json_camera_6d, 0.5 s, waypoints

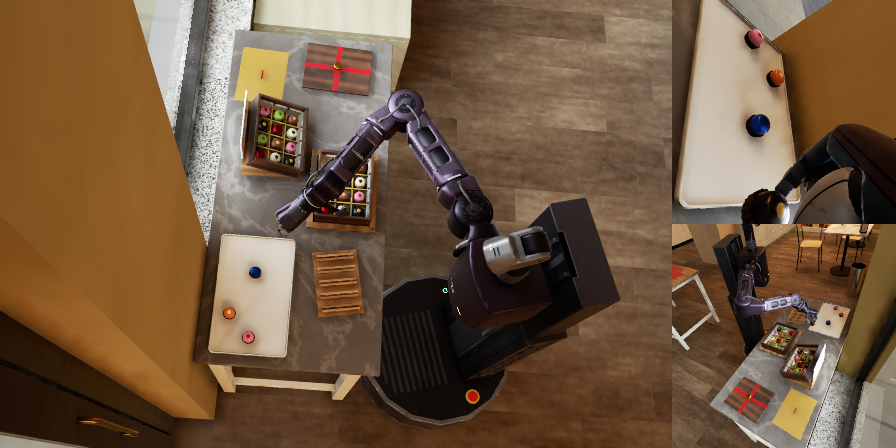R -128 2 1872, -31 14 94, -69 65 -32, 13, tips 13 21 104, 13 57 105, 5 36 57, -9 34 52, -18 33 46. Base. Camera 2683, 8 -34 -94
{"arm": {"position": [-0.128, 0.002, 1.872], "rotation": [0.659, 0.745, 0.102, -0.686, 0.651, -0.325], "gripper": 0.013, "thumb": [0.013, 0.021, 0.104], "index": [0.013, 0.057, 0.105], "middle": [0.005, 0.036, 0.057], "ring": [-0.009, 0.034, 0.052], "little": [-0.018, 0.033, 0.046]}, "base": [0.000, 0.000, 0.000]}

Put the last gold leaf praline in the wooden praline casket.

{"arm": {"position": [-0.015, -0.139, 1.946], "rotation": [0.661, 0.744, 0.099, -0.687, 0.653, -0.320], "gripper": 0.000, "thumb": [0.013, 0.025, 0.103], "index": [0.013, 0.054, 0.104], "middle": [0.005, 0.036, 0.057], "ring": [-0.009, 0.035, 0.052], "little": [-0.018, 0.033, 0.046]}, "base": [0.000, 0.000, 0.000]}
